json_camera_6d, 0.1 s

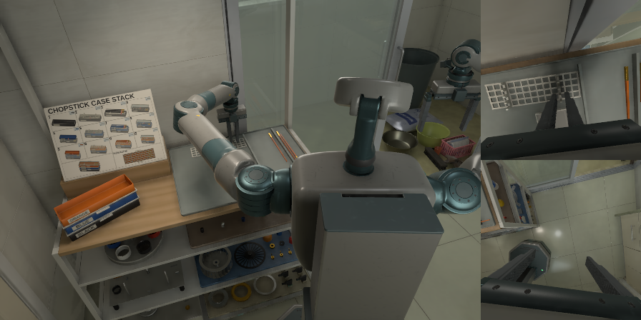R 695 -114 1164, 7 79 61, 99 0 -11, 128. L -30 -98 1599, 7 78 62, 97 -20 14, 20. Base. Camera 951, -7 -79 -61
{"right": {"position": [0.695, -0.114, 1.164], "rotation": [0.084, -0.616, 0.784, 0.994, -0.003, -0.109], "gripper": 0.128}, "left": {"position": [-0.030, -0.098, 1.599], "rotation": [-0.237, -0.587, 0.774, 0.969, -0.201, 0.143], "gripper": 0.020}, "base": [0.000, 0.000, 0.000]}

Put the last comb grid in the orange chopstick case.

{"right": {"position": [0.695, -0.114, 1.164], "rotation": [0.084, -0.616, 0.783, 0.994, -0.003, -0.109], "gripper": 0.128}, "left": {"position": [-0.032, -0.097, 1.599], "rotation": [-0.237, -0.587, 0.774, 0.969, -0.202, 0.144], "gripper": 0.020}, "base": [0.000, 0.000, 0.000]}
